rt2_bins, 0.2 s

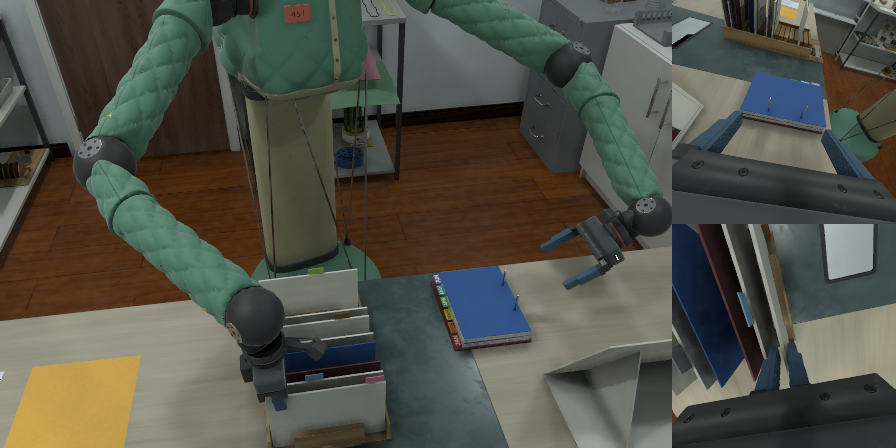R 955 -385 148, 2 8 -100, 97 -24 0, 12. L 856 282 127, -23 -81 -54, -96 27 0, 110. Base. Camera 1575 -504 1012, -74 28 -62, 38 92 -3

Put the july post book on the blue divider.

0 128 128 128 128 128 128 255 128 128 128 128 128 128 0 128 128 128
